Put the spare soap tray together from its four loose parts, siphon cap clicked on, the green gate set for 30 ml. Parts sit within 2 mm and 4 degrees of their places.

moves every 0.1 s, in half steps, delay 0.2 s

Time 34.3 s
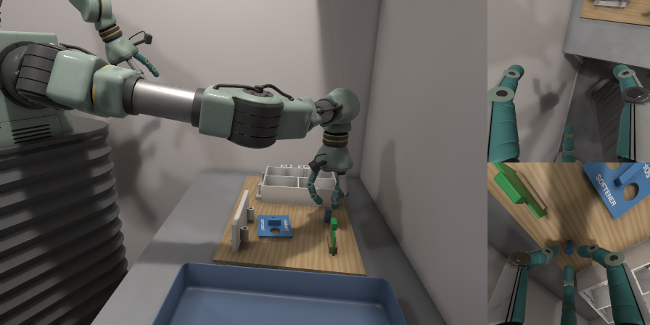C519 R551585435500600500470500596033t500475647i521512647m479512647e499521387 L416519502533590528557505418142t500582647i571459647m429459647e341422490

hold
hold
R498504501
R499514503
R497522503
R496524501
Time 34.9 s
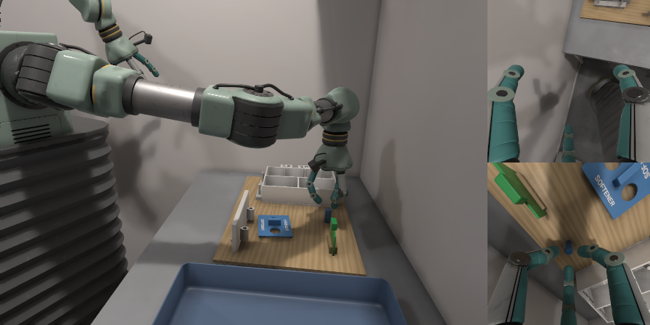C519 R551585436500600500471500596033t500475647i521512646m479512647e499521387 L416519502533590528557505418142t500582647i571459647m429459647e341422490

R496524499
R497522499
R497514499
hold
hold
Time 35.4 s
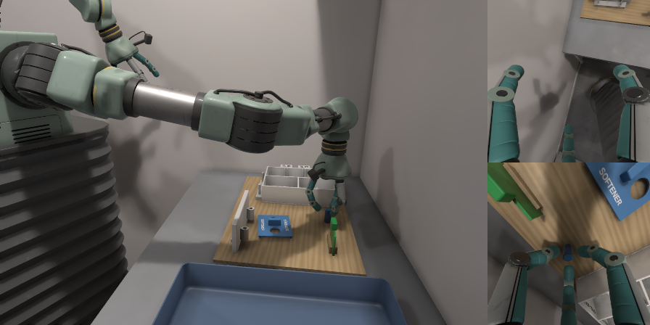C519 R551591436500600500470500596033t500475647i521512646m479512647e499524388 L416519502533590528557505418142t500582647i571459647m429459647e341422490

hold
Rt500504500i497498500m503498500
R497498499t500512500i490494500m510494500
Rt500512500i490494500m510494500
Rt500504499i497498499m503498499
R496488501t500509495i487493493m513493493
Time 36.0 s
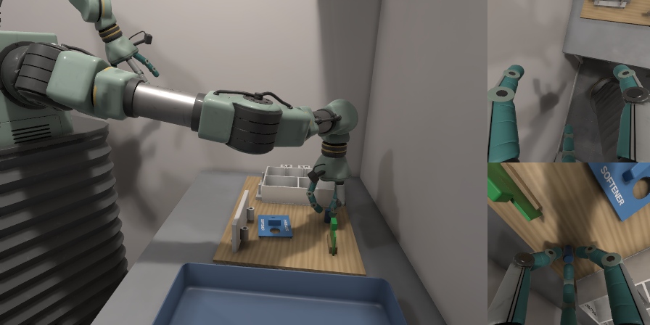C519 R551592436500600500471500596020t500482647i516509647m484509647e499524388 L416519502533590528557505418142t500582647i571459647m429459647e341422490

R494478502t500520488i474485481m526485481
R493456504t500529480i464480468m536480468
R489440510i465480469
R481426524500498500500
R469424540t500527482
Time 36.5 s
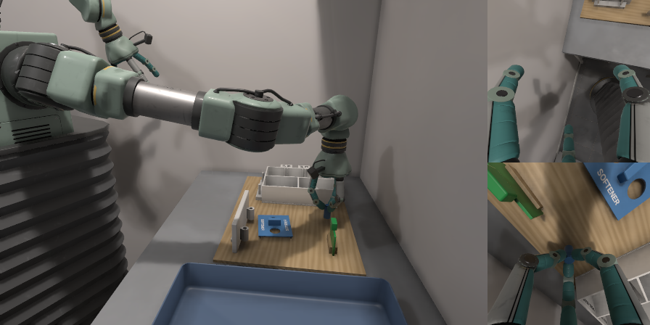C519 R551588436500600500471500596011t500487645i512507645m488507645e499523388 L416519502533590528557505418142t500582647i571459647m429459647e341422490

R454434564500496500500m535480469
R444446583500496500500
R434464597500494500500
R430476603
R428488603498494501500
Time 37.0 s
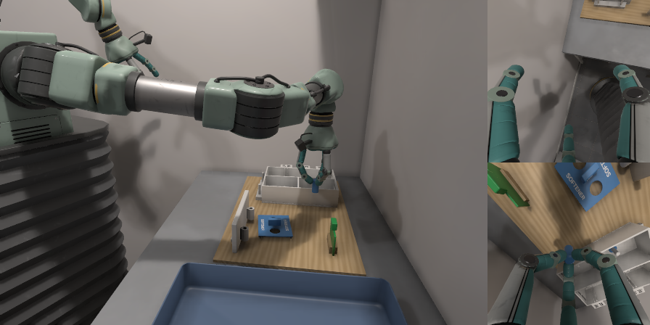C519 R543574448500600500468500595011t500488644i512507645m488507645e500518391 L416519502533590528557505418142t500582647i571459647m429459647e341422490

R430496598
R441508582501496502500
R454520562
R473526537503498501500
R485524518
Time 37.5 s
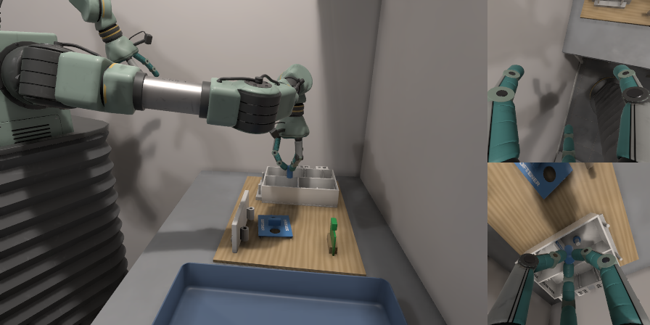C519 R529573469499600500465500594011t500488644i512507645m488507645e500519404 L416519503533590528557505418142t500582647i571459647m429459647e341422490

hold
hold
hold
R497504499499500498500
R501512496501500496500
R502516495t500526483
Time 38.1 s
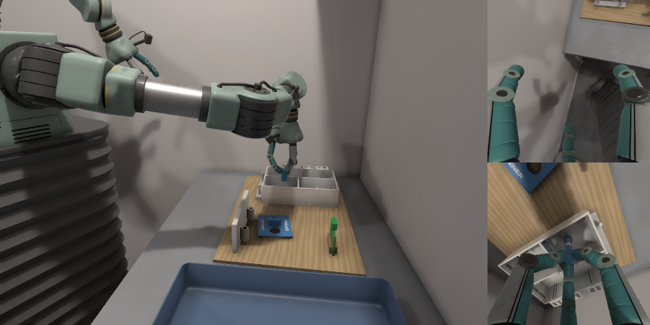C519 R526578472499600501465499594011t500488644i512507645m488507645e499522407 L416519502533590528557505418142t500582647i571459647m429459647e341422490

R502516495503500497500
R501514496
R499512496501500497500
R497506499
hold
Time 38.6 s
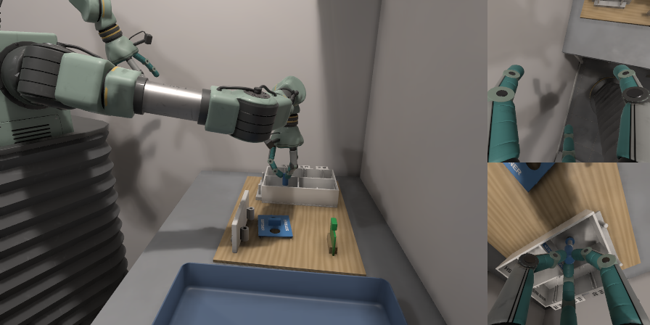C519 R527581472501600501465499594011t500488644i512507645m488507645e499524406 L416519502533590528557505418142t500582647i571459647m429459647e341422490

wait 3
Ri465481469m536481468
hold
hold
R496496501
R494498502
R493498504
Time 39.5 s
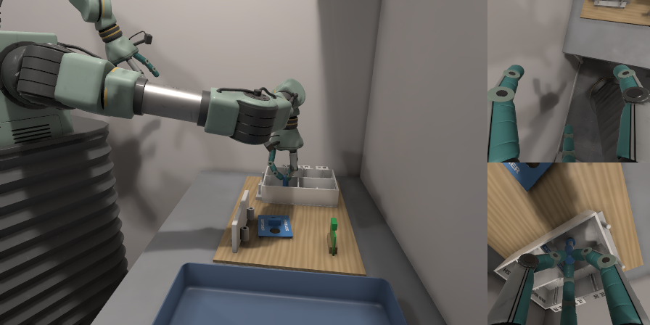C519 R527582472502600501465499594011t500488644i512507645m488507645e499525406 L416519502533590528557505418142t500582647i571459647m429459647e341422490

R492502503
R494504502
R496508501
R496514501
R496522499
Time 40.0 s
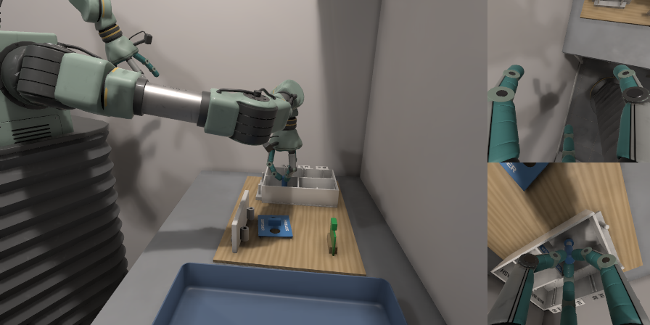C519 R527583472502600501465499594011t500488644i512507645m488507645e499525406 L416519503533590528557505418142t500582647i571459647m429459647e341422490

R496528499
R497530499
R497530499
R497530499
R495532498
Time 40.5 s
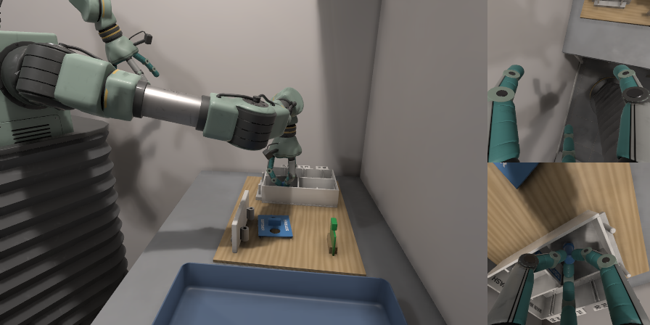C519 R527589473502600502465499594011t500488644i512507645m488507645e498528407 L416519502533590528557505418142t500582647i571459647m429459647e341422490

R497540499
Rt500527482i466481470m535480470
hold
R496524499
R496512499
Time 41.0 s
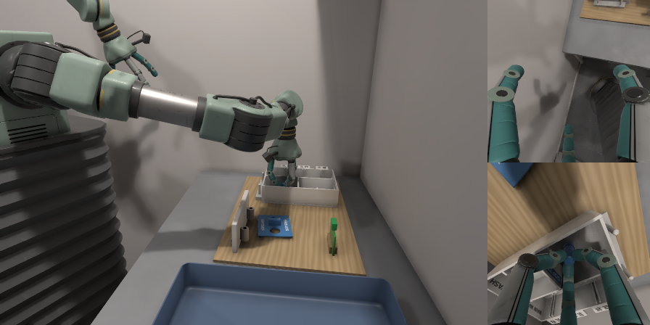C519 R527590473503600503465498594010t500488644i512506644m488506645e497529407 L415518502533590528557505418142t500582647i571459647m429459647e341422490

R496498499
R497488499
R496486499
hold
hold
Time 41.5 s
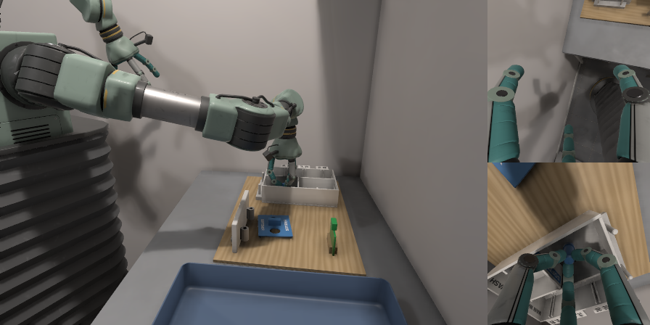C519 R527589473502600501465499594011t500487645i512506645m488506645e498529407 L416519503533590528557505418142t500582647i571459647m429459647e341422491

hold
R497492497
hold
hold
hold
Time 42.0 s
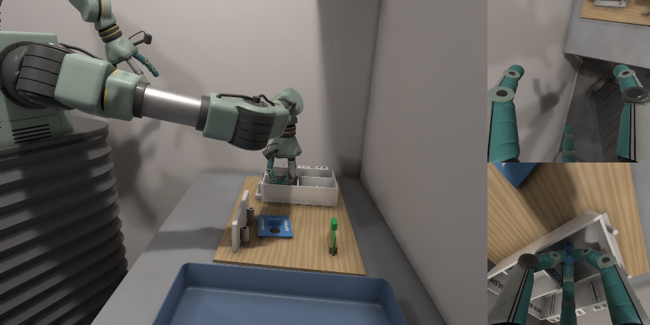C519 R527588473502600502465499594011t500487644i511507645m487506645e498528407 L416519502533590528557505418142t500582647i571459647m429459647e341422490

R497496499t500521487i473484479m529484478
R496498499t500508496i490494494m511494494
Rt500499500i501500500m499500500
Rt500498500i501501500m498501500
R497486499i501501500
R497474497500498500500t500500499
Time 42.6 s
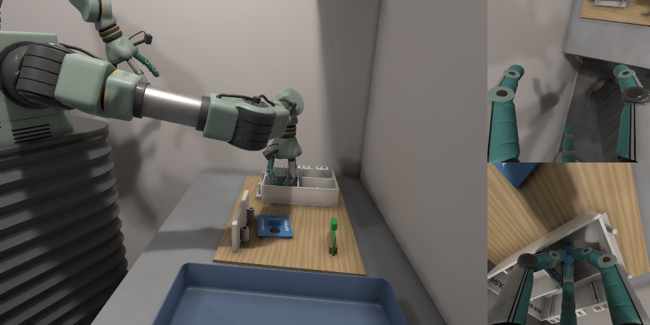C519 R527589472502600501465499594013t500486645i513507645m486507646e498528406 L416519502533590528557505418142t500582647i571459647m429459647e341422490

R501452489500496500500i500500499
R502434480500490500500t500499500i501501500m499501500
R510422461500482500500t500497501i502501500m498502500
R513422440498472501500t500497502i503502501m498502501
R519440419498464501500t500497502
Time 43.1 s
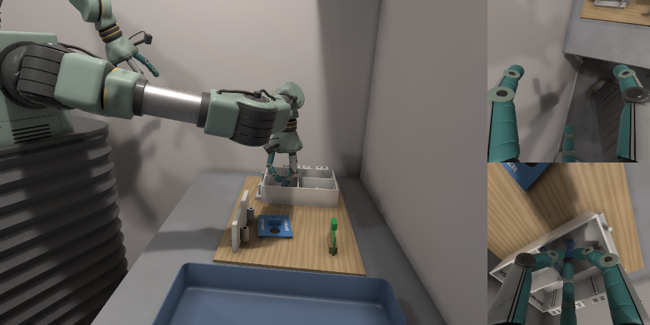C519 R527583471502600502463499593016t500484645i514508645m485508646e499525405 L416519503533590528557505418142t500582647i571459647m429459647e341422490

R523456407498458501500t500498501
R525476400500456500500
R526486398498454501500
R525492400498454501500
R525494400498452501500
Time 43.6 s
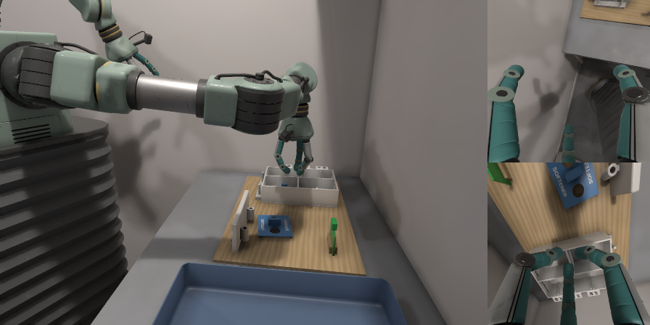C519 R532571455501600501440500580023t500481647i517510646m483509647e500516391 L416519502533590528557505418142t500582647i571459647m429459647e341422490

R525494400500454500500
R524494399500454500500
R524492399498454501500
R525494400498454501500
R526496402498454501500
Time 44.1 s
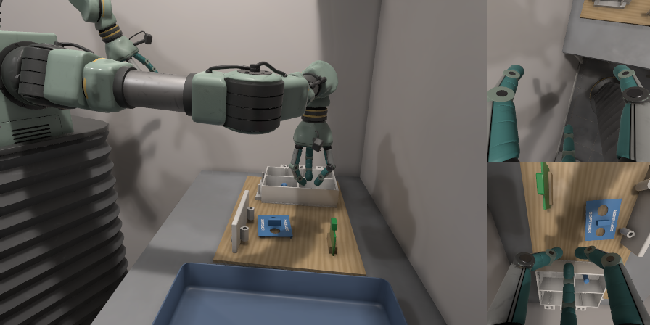C519 R538570433501600501416500554023t500480647i517510646m483509647e498512374 L416519503533590528557505418142t500582647i571459647m429459647e341422490

R523502407500456500500
R519512421499464498500
R515522438499472498500
R508526461498482501500
R504524480500490500500
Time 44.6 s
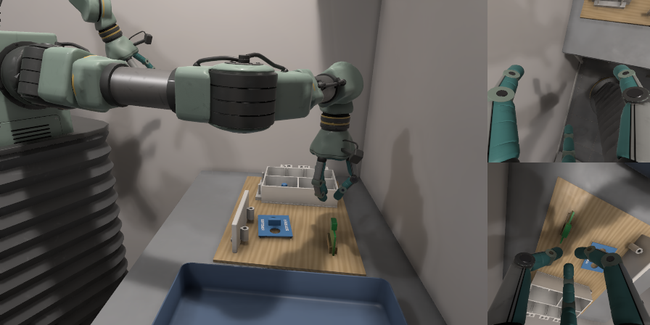C519 R544571413500600500403500524023t500480647i517510646m483509647e494509362 L416519502533590528557505418142t500582647i571459647m429459647e341422490

R498514494500496500500
hold
hold
hold
R497508499t500496500i504502501m496503500
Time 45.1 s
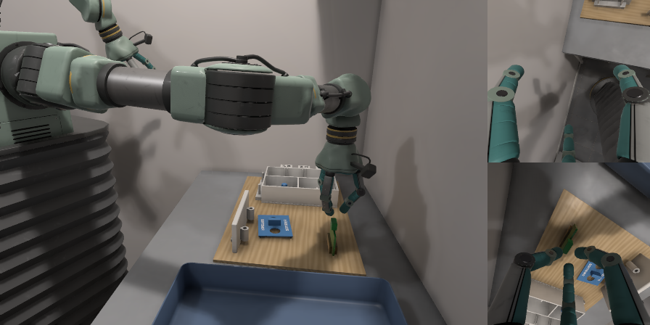C519 R546576408500600500401500516023t500480647i517510646m483509647e493509360 L416519503533590528557505418142t500582647i571459647m429459647e341422491

R496520501t500493500i506504501m494504500
R496532501
R496536501
R498536501
R496532501
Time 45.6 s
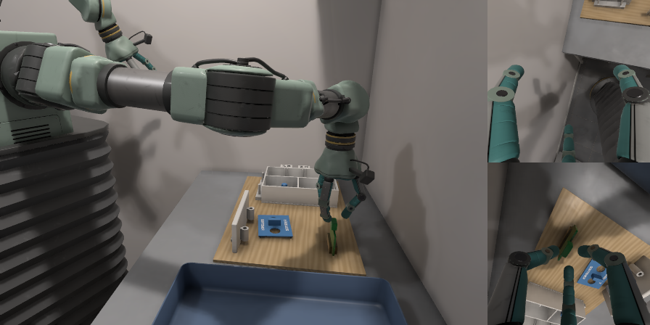C519 R546580408500600500401500516035t500474647i522513647m478513647e494510361 L416519502533590528557505418142t500582647i571459647m429459647e341422490

R496520501
hold
hold
hold
R497498499t500504500i496497500m504498500
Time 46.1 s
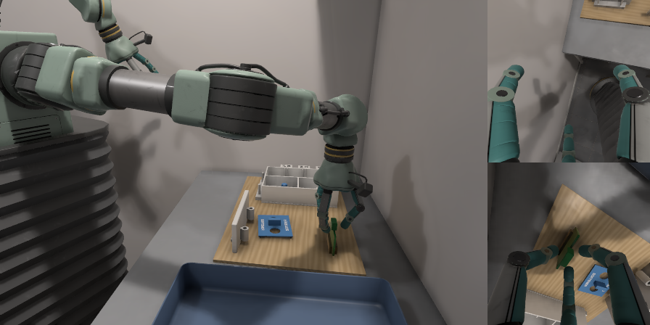C519 R546585408500600500401500516037t500473647i523513647m477513647e494512362 L416519502533590528557505418142t500582647i571459647m429459647e341422491

Rt500512500i489493500m510494500
Rt500512500i489493500m511494500
Rt500504499i494497498m505497498
R496488501t500513493i482490489m517490490
R496478501t500524485i472483477m528483478
R496456501t500530481i469480473m531481474
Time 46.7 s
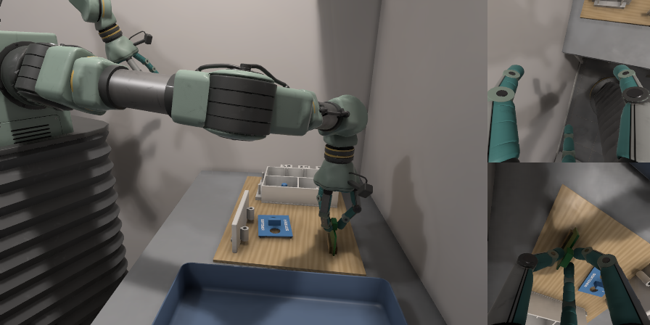C519 R546586408500600500401500516017t500483647i513508646m486509646e494512362 L416519502533590528557505418142t500582647i571459647m429459647e341422490

R495436504t500530480i476481477m524481478
R493422517i477480478m526481475
R491422535t500529481i473481474
R486434564
R482450589
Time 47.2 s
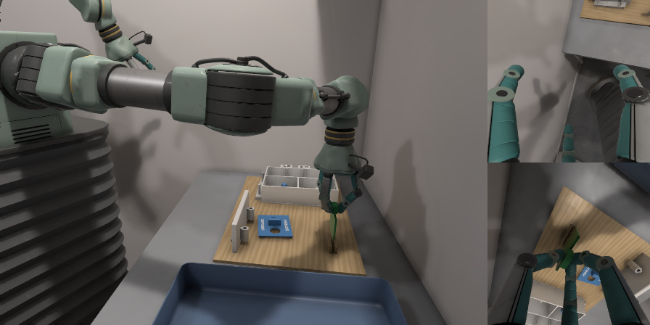C519 R545575410500600500401500516006t500485645i505507643m495507642e494510361 L416519502533590528557505418142t500582647i571459647m429459647e341422490

R476466610
R474476621
R473482625
R472486628
R474486627
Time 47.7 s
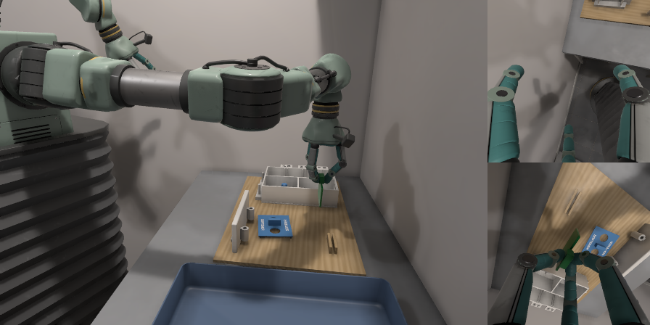C519 R541566430500600500401500516006t500485645i505507643m495507642e498511372 L416519503533590528557505418142t500582647i571459647m429459647e341422491

R472486628t500528481
R472486628
R472486628
R472486628
R473486625
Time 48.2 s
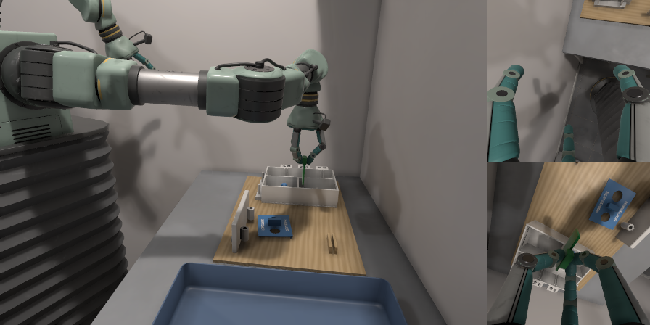C519 R536564458500600500401500516006t500485645i505507643m495507642e501512395 L416519502533590528557505418142t500582647i571459647m429459647e341422490

R473490624
R475494617
R478506596
R482518572
R489524542
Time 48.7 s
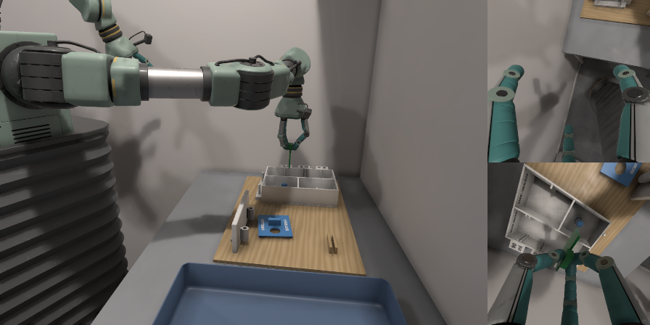C519 R530563485500600500401500516006t500485645i505507643m495507642e498510421 L416519503533590528557505418142t500582647i571459647m429459647e341422490

R493522522
R496512506
hold
hold
hold
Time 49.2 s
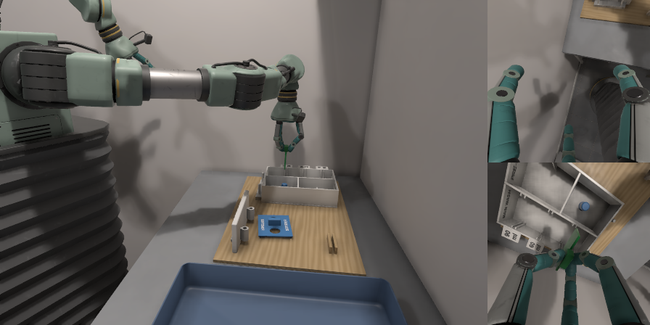C519 R529567493500600500401500516006t500485645i505507643m495507642e494512431 L416519502533590528557505418142t500582647i571459647m429459647e341422490

R497504499499500498500
R499510496
R499516496
R499514496501500497500
R499512496
R497510497
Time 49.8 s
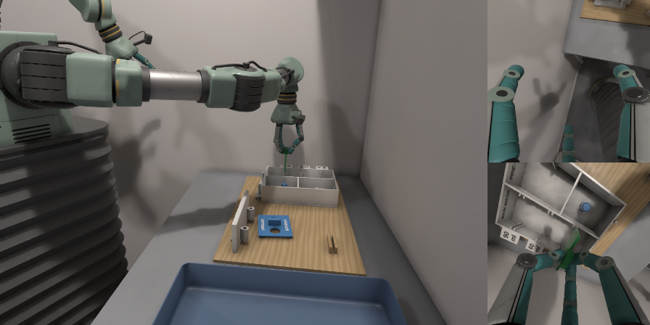C519 R529569493501600500401501516006t500485645i505507643m495507642e494514431 L416519503533590528557505418142t500582647i571459647m429459647e341422490

hold
R496500499
hold
hold
hold
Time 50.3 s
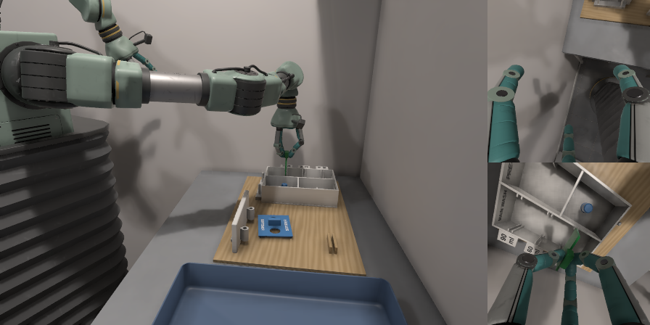C519 R529572493502600500401501516006t500485645i505507643m495507642e495515430 L416519502533590528557505418142t500582647i571459647m429459647e341422490

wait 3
R496498501
R494500502
R494504502
R496508499
R496514499
R497520499
R497528499
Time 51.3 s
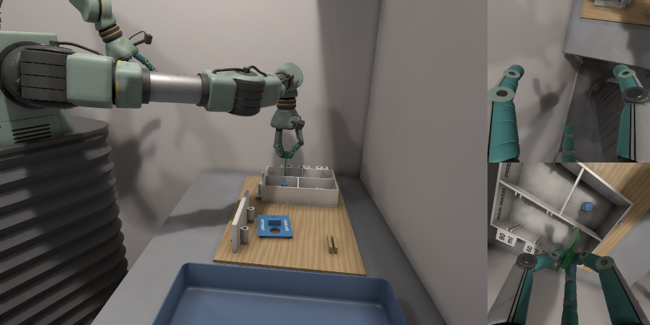C519 R529573493502600500401501516006t500485645i505507643m495507642e494516431 L416519503533590528557505418142t500582647i571459647m429459647e341422490

R497534499
R496538499
R496540499
R496538499
R496538499
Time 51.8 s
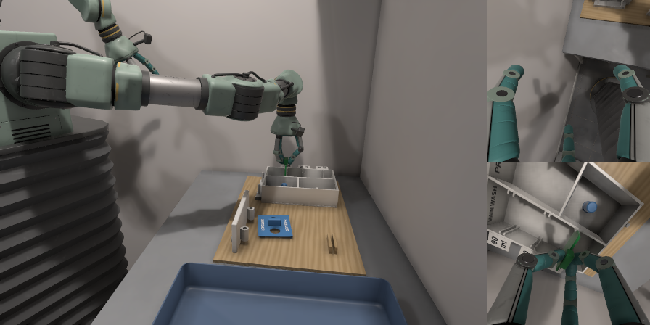C519 R529579493502600500401502516005t500486645i505507642m495507642e494519431 L416519502533590528557505418142t500582647i571459647m429459647e341422490

R496534499
R495532498
R495522498
R495516498
R497510499
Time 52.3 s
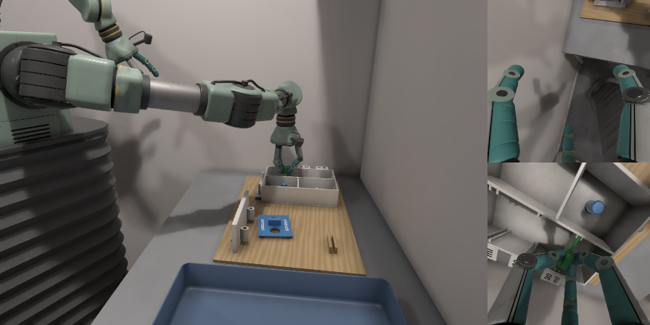C519 R529586493502600500401502516005t500486645i505507642m495507642e492523432 L416519502533590528557505418142t500582647i571459647m429459647e341422490

R497504499
hold
hold
R495504498
hold
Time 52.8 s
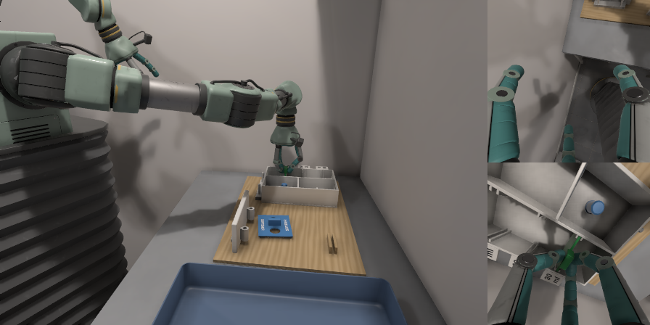C519 R529586493502600500401502516005t500486644i505507642m495507642e492523432 L416519503533590528557505418142t500582647i571459647m429459647e341422490

hold
R496500499t500521488i479484482m520485483
R496498499t500508496i492494495m508494495
Rt500499500i501500500m499500500
R496498499t500498500i501501500m498501500
R495490498t500498500i502501500m498501500
R495478498500498500500t500498500i502501500m498501500
R496452495
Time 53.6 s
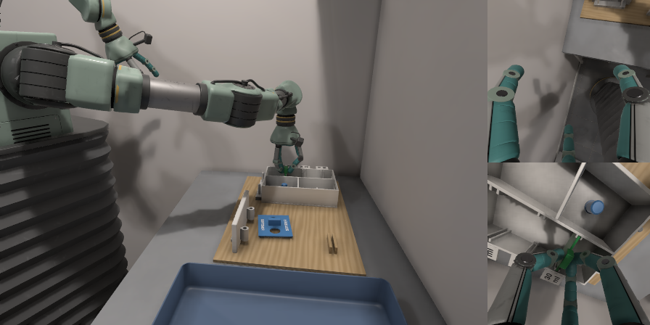C519 R529585493502600500401502516010t500483645i507508643m493509643e492523432 L416519502533590528557505418142t500582647i571459647m429459647e341422490

R495432491500494500500
R492422477500486500500t500501500
R488428466500474500500t500499501i506501502m494501502
R486450452500466500500t500498501i508502503m492501503
R483474445498460501500t500497501i508502503m492502503
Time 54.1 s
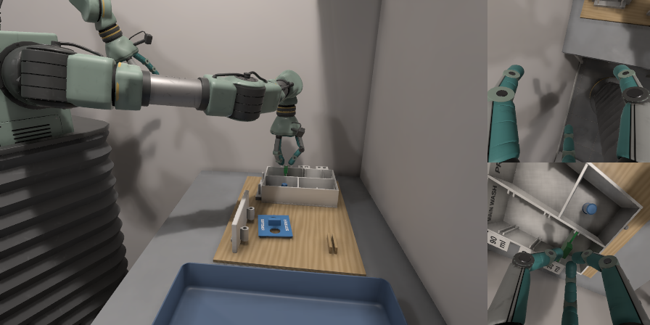C519 R529576492502600500401502513013t500481645i508509643m491509643e495518429 L416519503533590528557505418142t500582647i571459647m429459647e341422490

R484492440498456501500i506501502m494501502
R483502438498454501500t500498500
R483506438500454500500
R483508438500454500500t500499500i502500500
R483508438501456502500
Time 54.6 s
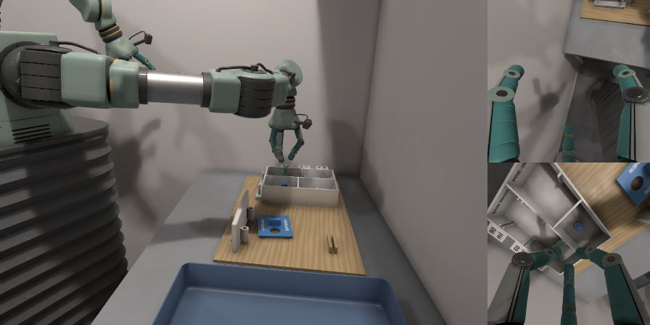C519 R526571481502600500401502483026t500479646i518511646m482511646e499514415 L416519502533590528557505418142t500582647i571459647m429459647e341422490

R483510438499456503500
R483510438499456503500
R484508440498454501500
R484508440500454500500
R483508438500454500500
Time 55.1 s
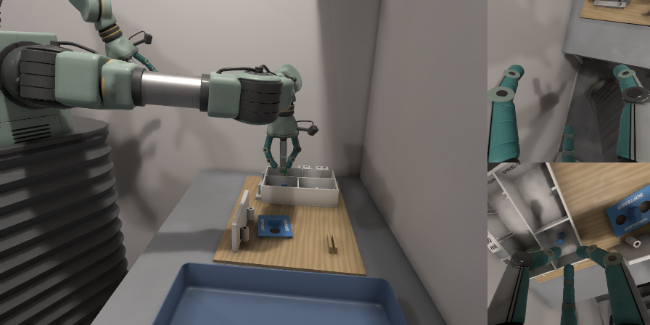C519 R523573467501600500413501451028t500478646i520511646m481511646e501514400 L416519502533590528557505418142t500582647i571459647m429459647e341422490

R485508438500454500500
R483508438498456501500
R484508440498456501500
R484508440498456501500
R485508439500454500500
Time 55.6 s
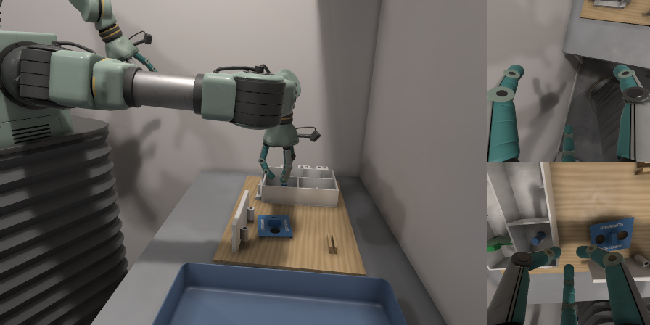C519 R521576454501600500435501424028t500478646i520511646m481511646e500514386 L416519502533590528557505418142t500582647i571459647m429459647e341422490

R485508438501454502500
R483508438500454500500
R483508438500456500500
R484512440500456500500
R484518442498458501500
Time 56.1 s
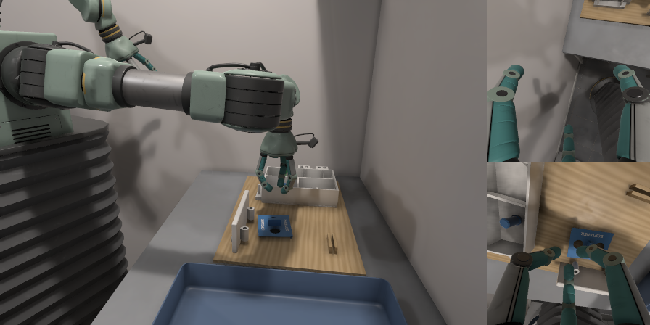C519 R518578441500600500464500407028t500478646i520511646m481511646e498512373 L416519502533590528557505418142t500582647i571459647m429459647e341422490

R485526450498464501500
R489532462500472500500
R492532475500482500500
R495526485500490500500
hold
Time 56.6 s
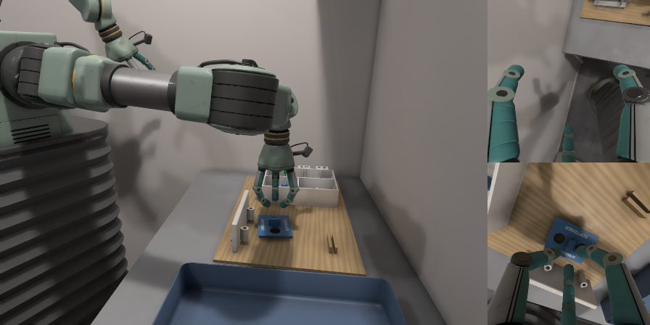C519 R515583429501600500493500400028t500478646i520511646m481511646e495511363 L416519502533590528557505418142t500582647i571459647m429459647e341422490

R497504497
hold
R498498501500500500500
hold
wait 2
R497496499
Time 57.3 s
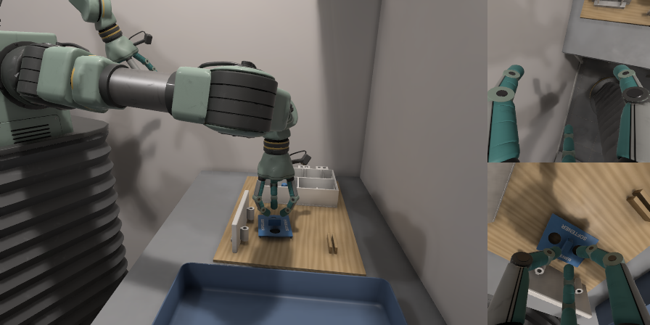C519 R515587428500600500497500400028t500478646i520511646m481511646e494511362 L416519502533590528557505418142t500582647i571459647m429459647e341422490

R497502499t500496500i503502500m496502500
R498510501
R498520501
R498526501
R497528499
R497526499
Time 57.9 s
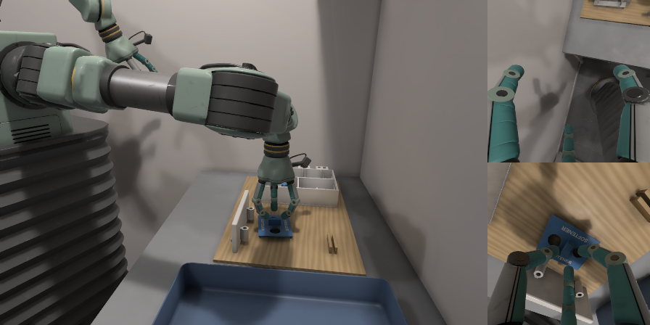C519 R515590428500600500497500400035t500474646i522513646m478513646e494512363 L416519502533590528557505418142t500582647i571459647m429459647e341422490

R497520499
R498510501502500499500
hold
hold
hold
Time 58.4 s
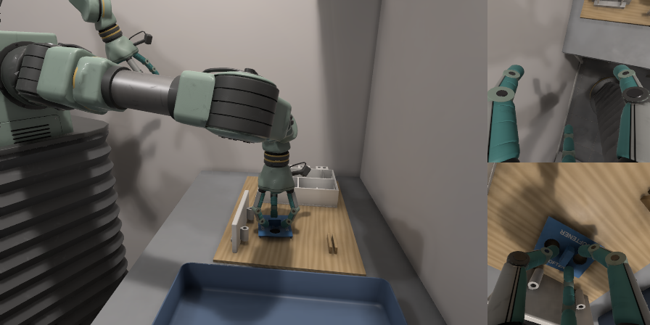C519 R515595428500600500497500400036t500474646i523513647m478513646e495513364 L416519502533590528557505418142t500582647i571459647m429459647e341422490

R497498499t500503500i496498500m503498500
Rt500511500i490494500m510495500
Rt500511500i490494500m510495500
Rt500506500i496498500m504497500
R497488499t500507497i489494495m510494495
R496476499t500518489i476486483m523486484
R498452501t500528481i467480471m533480472
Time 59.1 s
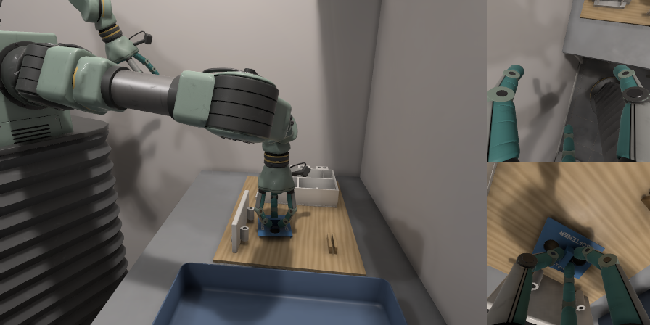C519 R515595428500600500497500400018t500483647i515509647m486509647e495513364 L416519502533590528557505418142t500582647i571459647m429459647e341422490

R498428501t500529480i472481472m528481473
R499406503500498500500i473480473m527481474
R498396505500494500500t500528482i473480474
R500400517500484500500
R503414527500476500500
